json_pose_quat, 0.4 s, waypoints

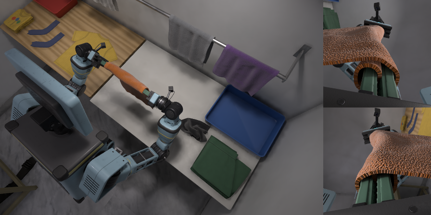R 458 -112 427, -1 100 0, 33 0 -94, 3. L 458 91 428, 2 -100 0, -33 -1 94, 3. Base. Camera 213 -482 1267, 25 25 -94, 60 -79 -5
{"right": {"position": [0.458, -0.112, 0.427], "rotation": [0.698, -0.696, -0.123, -0.117], "gripper": 0.003}, "left": {"position": [0.458, 0.091, 0.428], "rotation": [0.695, 0.699, -0.113, 0.124], "gripper": 0.003}, "base": [0.000, 0.000, 0.000]}

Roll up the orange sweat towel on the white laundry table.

{"right": {"position": [0.457, -0.111, 0.427], "rotation": [0.697, -0.696, -0.124, -0.117], "gripper": 0.006}, "left": {"position": [0.458, 0.093, 0.428], "rotation": [0.696, 0.698, -0.113, 0.124], "gripper": 0.005}, "base": [0.000, 0.001, 0.000]}
